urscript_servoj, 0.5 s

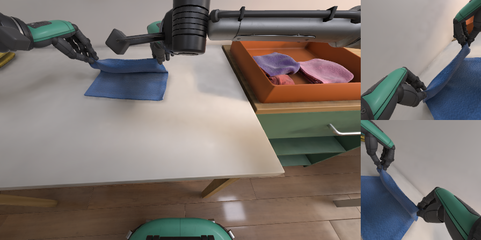R joints 124 28 -94 110 42 -63 76, 617 63 886, 39 14 -91, 85 34 42, 0, tips 13 44 124, 22 52 126, 2 51 126, -12 47 122, -27 49 109. L joints -12 105 34 111 93 -24 11, 637 275 881, 37 -19 -91, -83 38 -42, 0, tips 16 -38 124, 22 -53 126, 4 -51 126, -13 -47 122, -28 -49 109. Torso joints 81. Base. Head 0 32. Camera 245 0 1086, 59 0 -80, 0 -100 0
servoj([2.1666, 0.4939, -1.6469, 1.9230, 0.7327, -1.0987, 1.3298]) # right
rq_move(255) # right
set_thumb([0.013, 0.044, 0.124]) # right
set_index([0.022, 0.052, 0.126]) # right
set_middle([0.002, 0.051, 0.126]) # right
set_ring([-0.012, 0.047, 0.122]) # right
set_little([-0.027, 0.049, 0.109]) # right
servoj([-0.2020, 1.8323, 0.5967, 1.9447, 1.6201, -0.4223, 0.1909]) # left
rq_move(255) # left
set_thumb([0.016, -0.038, 0.124]) # left
set_index([0.022, -0.053, 0.126]) # left
set_middle([0.004, -0.051, 0.126]) # left
set_ring([-0.013, -0.047, 0.122]) # left
set_little([-0.028, -0.049, 0.109]) # left
set_torso([0.081])
set_base([0.000, 0.000, 0.0000])
set_head([-0.0014, 0.5589])

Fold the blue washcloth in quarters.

servoj([2.1680, 0.5006, -1.6563, 1.9418, 0.7158, -1.0944, 1.3421]) # right
rq_move(254) # right
set_thumb([0.019, 0.080, 0.105]) # right
set_index([0.019, 0.030, 0.115]) # right
set_middle([0.005, 0.040, 0.120]) # right
servoj([-0.1966, 1.8034, 0.5924, 1.9593, 1.6186, -0.4221, 0.1767]) # left
set_thumb([0.020, -0.073, 0.106]) # left
set_index([0.019, -0.032, 0.116]) # left
set_middle([0.005, -0.041, 0.120]) # left
set_ring([-0.013, -0.048, 0.122]) # left
set_base([0.000, 0.000, -0.0003])
